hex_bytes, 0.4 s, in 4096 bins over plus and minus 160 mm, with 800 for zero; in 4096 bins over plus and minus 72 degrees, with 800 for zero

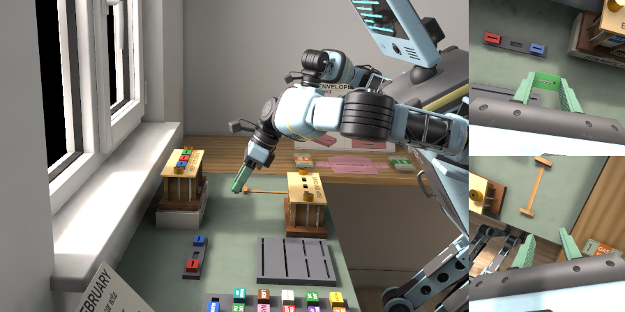R 235 412 1854, -18 98 -11, -53 0 85, 44. L 19 470 1369, -46 89 2, 5 0 100, 43. Base. Camera 634, 1 28 96, 100 -2 0

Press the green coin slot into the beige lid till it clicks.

8008008008008008009A553BBB2683800800800B3E800800800
